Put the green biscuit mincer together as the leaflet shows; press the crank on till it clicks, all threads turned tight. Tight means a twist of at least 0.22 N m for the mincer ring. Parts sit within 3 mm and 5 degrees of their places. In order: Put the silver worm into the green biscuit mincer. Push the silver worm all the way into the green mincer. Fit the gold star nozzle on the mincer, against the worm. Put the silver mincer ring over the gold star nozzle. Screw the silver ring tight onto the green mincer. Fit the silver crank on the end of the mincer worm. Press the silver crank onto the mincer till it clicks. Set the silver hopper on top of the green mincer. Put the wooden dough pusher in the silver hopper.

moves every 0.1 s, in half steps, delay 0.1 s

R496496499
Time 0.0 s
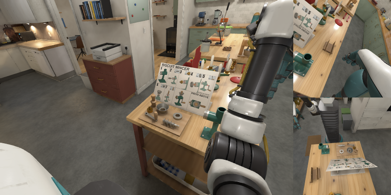C535 R592558338500600500561500580096t515488623i521606624m504606625r487607622l472604602e541572289

hold
Ri501500500r500489501l500498501
Ri502500500m501500500r500458494l502476507
Ri502500500m502500500r502437467l506446496
Rm502500500r503450448l507440468
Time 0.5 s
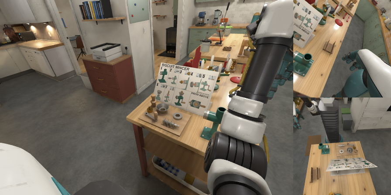C535 R592558338500600500561500580096t515488623i523605624m505606625r487576620l473588608e541572289

Rl505462455
Rl501489465
Rl500500486
Rr500501495l500501494
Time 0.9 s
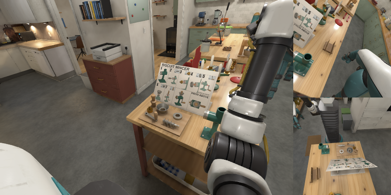C535 R592558338500600500561500580096t515488623i523606624m506606625r490539571l478538564e541572289

B501502500
B502507501
B504513502
B506520504
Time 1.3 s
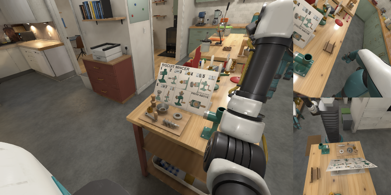C535 R591558339500600500560500580096t515488623i523606624m506606625r490540566l478539560e540572290

R492496506 B508527505
B510534505
B512539506
B514545507
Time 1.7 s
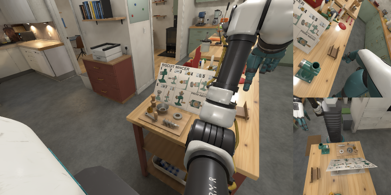C535 R581558352500600500559500581096t515488623i523606624m506606625r490540566l478539560e532572301

B516550508
B517554509
B517558510
B518562510
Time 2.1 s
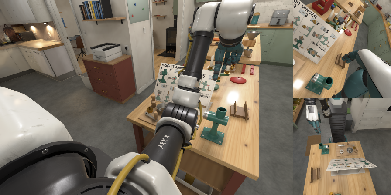C535 R565558373500600500557500582096t515488623i523606624m506606625r490540566l478539560e518572320

B520565511
B521567511
B521570511
B521570511
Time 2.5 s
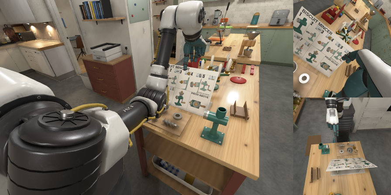C535 R544558400500600500555500584096t515488623i523606624m506606625r490540566l478539560e499572345

B521569511
B520568511
B520568511
B520566511
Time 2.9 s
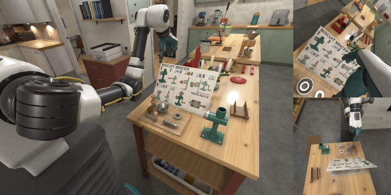C535 R520558428500600500552500586096t515488623i523606624m506606625r490540566l478539560e477572371

B519563511
B518561510
B517558509
B516552508
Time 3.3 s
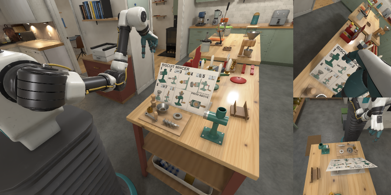C535 R497558452500600500549500587096t515488623i523606624m506606625r490540566l478539560e456572395

B515547508
B513542507
B511537506
B509531505
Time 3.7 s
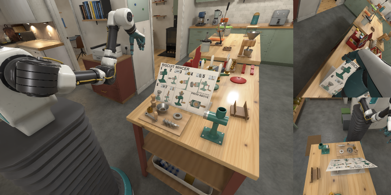C535 R480558470500600500547500588096t515488623i523606624m506606625r490540566l478539560e439572412

B508526504
B506519503
B504511502
B501505501
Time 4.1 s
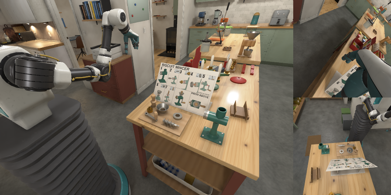C535 R470558479500600500546500589096t515488623i523606624m506606625r490540566l478539560e430572422

hold
hold
hold
hold
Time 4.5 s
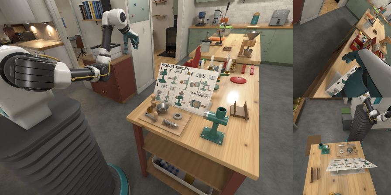C535 R471558478500600500546500589096t515488623i523606624m506606625r490540566l478539560e429572422

hold
hold
hold
hold
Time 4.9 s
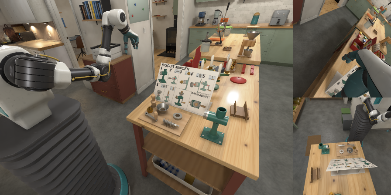C535 R470558479500600500546500589096t515488623i523606624m506606625r490540566l478539560e429572423

hold
hold
hold
R501504499
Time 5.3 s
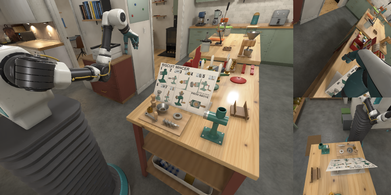C535 R471558479500600500546500589096t515488623i523606624m506606625r490540566l478539560e429572423

R514516493500502500500
R528530487500506500500
R540542479500508500500
R551556473499510499500
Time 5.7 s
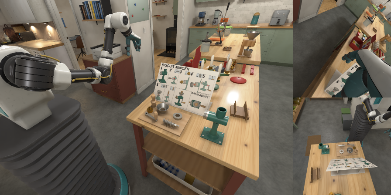C535 R475563477500600500548500588096t515488623i523606624m506606625r490540566l478539560e431575421

R559568464499512499500
R567576455497512497500
R572584443496512496500
R575588433496514496500
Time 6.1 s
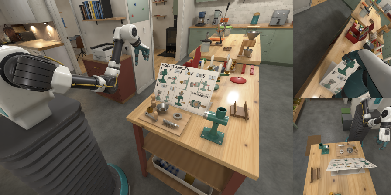C535 R489579469501600498555501583096t515488623i523606624m506606625r490540566l478539560e439585411

R573588423495512493500
R574586413494512492500
R569582406492510491500
R563576401492508491500
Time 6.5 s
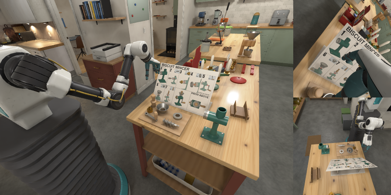C535 R506598452505600494563502578096t515488623i523606624m506606625r490540566l478539560e449598391

R556568397491504489500
R548556401491502489500
R541548403489500488500
R531540410488498489500
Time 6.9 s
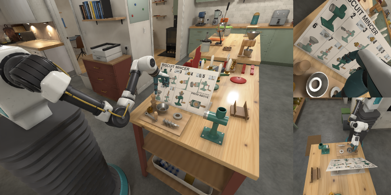C535 R518613430512598487565502576096t515488623i523606624m506606625r490540566l478539560e457604364

R523532419488496492500
R515524428490494494500
R509518439490492494500
R504516447490490496500
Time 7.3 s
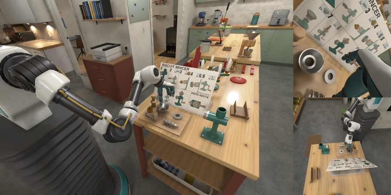C535 R523620413519596479562505578096t515488623i523606624m506606625r490540566l478539560e463600340

R499514456490490499500
R496510465490492499500
R494508471493492499500
R493506478494494500500
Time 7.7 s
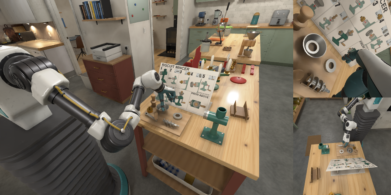C535 R523623404522594474557509582096t515488623i523606624m506606625r490540566l478539560e467591326

R493502486494494500500
R495500493
R497500497
hold
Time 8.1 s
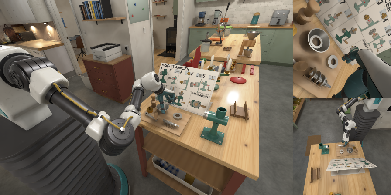C535 R523624401522593472554512583096t515488623i523606624m506606625r490540566l478539560e470586320

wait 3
R496496502
R496494502
R497494503
hold
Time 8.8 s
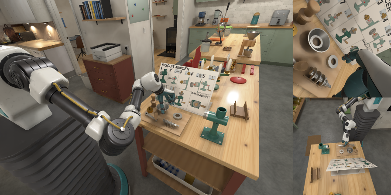C535 R522624401522593472554512583096t515488623i523606624m506606625r490540566l478539560e470585320

hold
hold
R499510504t500510501i500486501m500489500
R501524508499500499500t500512501i500485501m500488500
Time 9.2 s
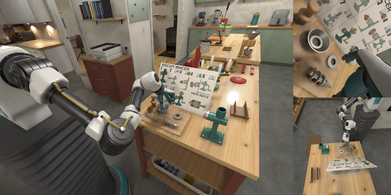C535 R522624401522593472554512583096t515488623i523606624m506606625r490540566l478539560e470585320

R500540506t500514501i501487500m500488500
R499550501t500512500i501489500m500488500
R497550497t500512500i500488500m500488500
R496546496500500500500t500512500i500488500m500488500
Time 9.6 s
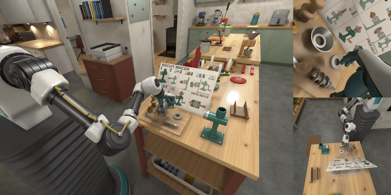C535 R523632401523593471554512583071t515504625i524588625m506591625r490540566l478539560e464594324

R496536496t500511500i500495500m500488500
R496528499t500508500i500495500m500495500
R496514502t500502500m500495500
Rt500502500
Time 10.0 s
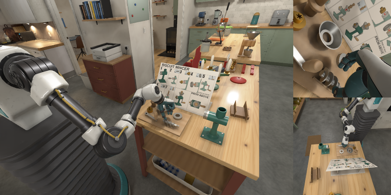C535 R522640401522593471554512583044t515517624i524577625m506577625r490540566l478539560e459599325

Rt500505499i500497499m500495499r500500499l500501499
R497498500t500502500i500499500m500499500
R497502500
R496516499i500501500l501500501
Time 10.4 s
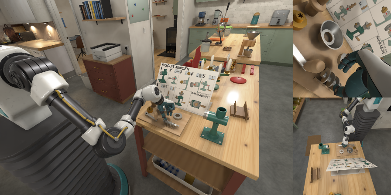C535 R522641401523593471554512583037t515521624i524573625m506573625r490540566l478539559e459600325

R496532499500502500500r500500501
R496536496
R497530497t500505500i500496500m500495500
R497522497
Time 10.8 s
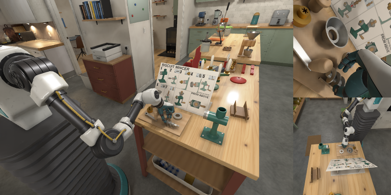C535 R522647400522593471555512583039t515520624i524574625m506574625r490540566l479539560e456603326

R497516500t500505500m500495500
R497508500t500505500i500496500m500495500
Rt500504500i500496500m500495500
Rt500504500i500496500m500495500
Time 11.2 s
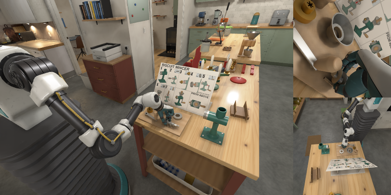C535 R522651400522593471555512583028t515526624i524569625m506568625r490540566l479539560e454604327

Rt500505500i500496500m500495500
Ri500496500m500495500
Rt500499500i500501500m500494500
Ri500501500m500494500
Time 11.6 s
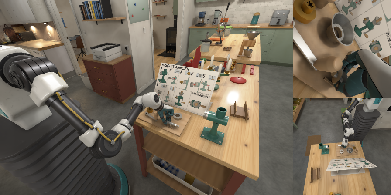C535 R522651400522593471555512583019t515529625i524565625m506562626r490540566l479539560e454604327

Rt500500499m500494499
Rt500506499i500498500m500498499
Rt501515496i499494499m500495497r500500498l500500498
Rt502522493i499491497m500492495r500500497
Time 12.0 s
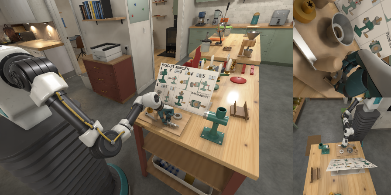C535 R522651400522593471555512583019t515527625i524566625m506558626r490540566l479539560e454604327

Rt501516496i499493498r500500497l500500497
R497496500r500500497
R497488500m499491496r500500497l501500497
R497476500r500500497
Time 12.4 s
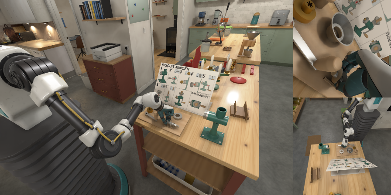C535 R522651400522593471555512583016t516531624i524564625m507559626r490540563l479539557e454604327

R499462501t500516495i499492498m499489495r500500497l501501498
R503450503t500518494i499494498m500488494r500500497l500500498
R530438502t500520493i499494498m500487494l500500498
R557432502r500501498l500500498
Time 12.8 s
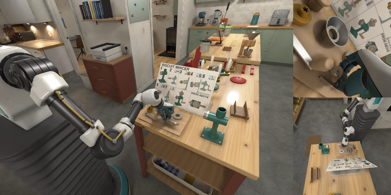C535 R522645400522593471555512583013t516532624i524561624m506559626r491540559l479540554e457601325

R578432499l500501498
R586436499r499501499
R583442496
R573452493r499501499l500501499
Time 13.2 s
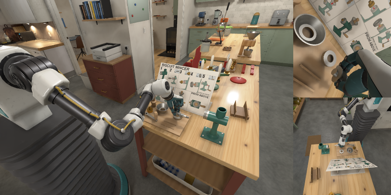C535 R537632399522593471555513583013t516532624i524561624m507559626r490541557l479541552e468591328

R557466487
R544476483
R530486484r500502499
R522492484
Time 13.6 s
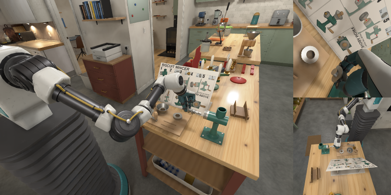C535 R551625397522593471555513583013t516532624i524561624m507559626r490542557l478542551e474586332

R511496491
hold
hold
hold
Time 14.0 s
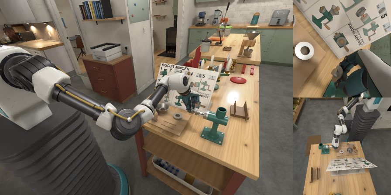C535 R554625395522593471555512583013t516532624i524561624m507559626r490543556l478542551e475585332

hold
hold
R496494499
Ri499496499m499486493
hold
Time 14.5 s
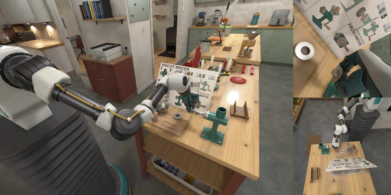C535 R554625395522593471555512583013t516532624i524561624m507559626r490543556l478542551e475585332

hold
R497494497500498500500
R499494492500494500500
R501494490501494499500
R505494491501496499500
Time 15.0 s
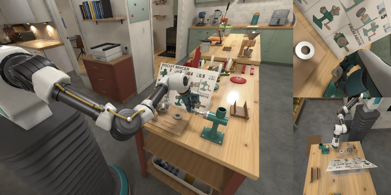C535 R554625394522593472553512584013t516532624i524562625m507559626r490543556l478542551e475583331

R507494493
R508496494
R505496494
R505494494
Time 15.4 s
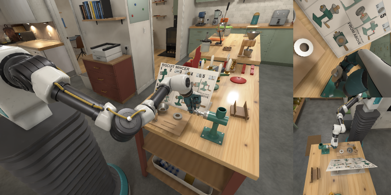C535 R556625392523593473552512585013t516532624i524562625m507559626r490543556l478542551e476582329

R507494493
R508494494
R507494495t499519493
R505494494
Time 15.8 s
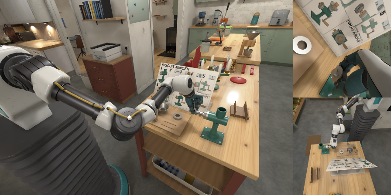C535 R558625391523593473552512585013t516532624i524562625m507559626r490543556l478542551e476581330

R505494494
R507494493
R505496494
R507494493
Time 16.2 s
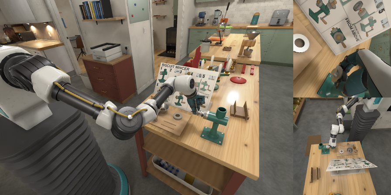C535 R560625390523593473552512585013t516532624i524562625m507559626r490543556l478542551e477581330

R507494493
R507494493
R505494494
R505494494
